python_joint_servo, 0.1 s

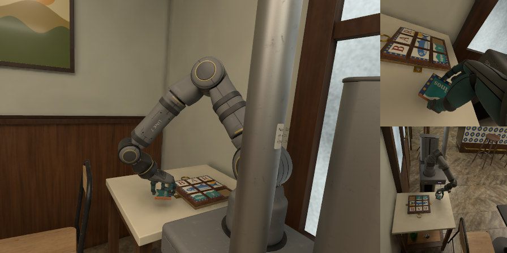R joints -8 35 32 115 129 -77 15, 383 86 56, 34 -17 -92, -45 -89 -1, 33, tips 13 8 104, 13 70 105, 6 37 53. Torso joints 533. Base. Camera -251 393 405, 84 -52 -15, -52 -85 8
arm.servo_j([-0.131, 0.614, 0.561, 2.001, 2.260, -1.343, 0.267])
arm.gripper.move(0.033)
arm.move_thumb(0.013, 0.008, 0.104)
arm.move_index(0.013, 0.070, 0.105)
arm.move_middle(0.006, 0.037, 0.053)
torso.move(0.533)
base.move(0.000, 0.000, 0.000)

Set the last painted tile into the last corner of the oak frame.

arm.servo_j([-0.034, 0.586, 0.512, 2.016, 2.324, -1.340, 0.279])
arm.gripper.move(0.018)
arm.move_thumb(0.014, 0.020, 0.104)
arm.move_index(0.013, 0.059, 0.104)
